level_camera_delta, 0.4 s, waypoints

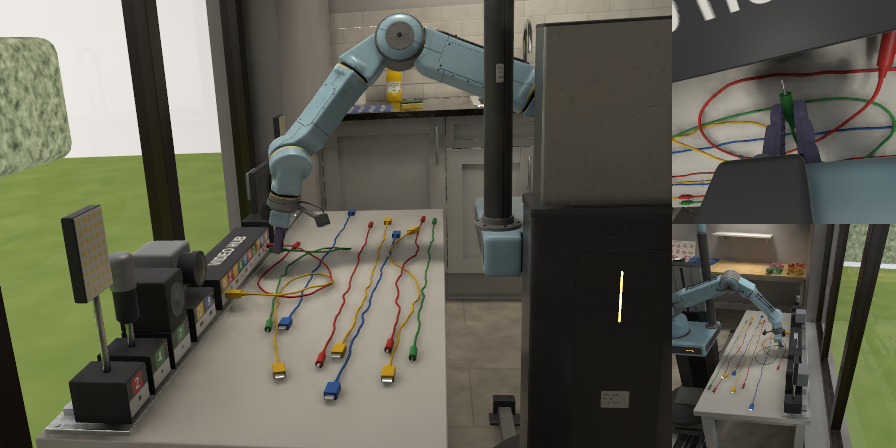R -149 412 1363, -21 98 4, 15 0 99, 10. Base. Camera 469, -2 26 97, 100 6 0

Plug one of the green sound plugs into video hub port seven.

R493518494500500500490
